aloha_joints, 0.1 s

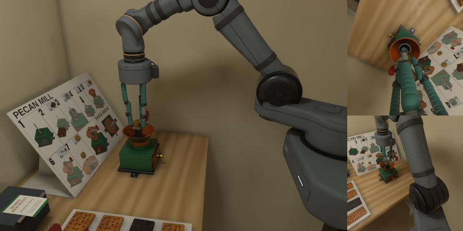R joints 34 -24 34 84 -20 73 161, 596 -152 170, 0 0 -100, 18 98 0, 37. Torso joints 808. Camera 361 590 544, 14 -90 -42, -99 -16 0
[0.586, -0.427, 0.591, 1.470, -0.356, 1.275, 2.810, 0.29, 0.808]

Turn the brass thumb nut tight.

[0.621, -0.474, 0.583, 1.446, -0.369, 1.314, 2.800, 0.29, 0.808]
